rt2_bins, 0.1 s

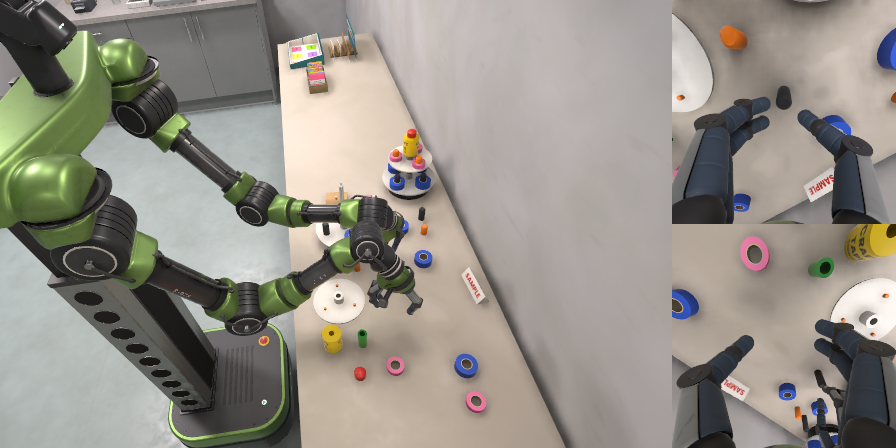R 638 -218 143, 0 1 -100, -86 51 1, 67, tips 0 -43 145, 12 42 146, -12 42 147. L 672 -1 83, -1 0 -100, 81 59 0, 30, tips 0 24 145, 12 -23 147, -12 -23 146. Base. Camera 486 -746 1044, 3 68 -73, 99 -13 -7

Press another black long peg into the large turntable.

0 128 127 127 128 128 128 119 128 128 128 128 128 128 128 128 128 128 128 128 128 128 128 193 128 128 128 128 128 128 128 128 128 128 128 128
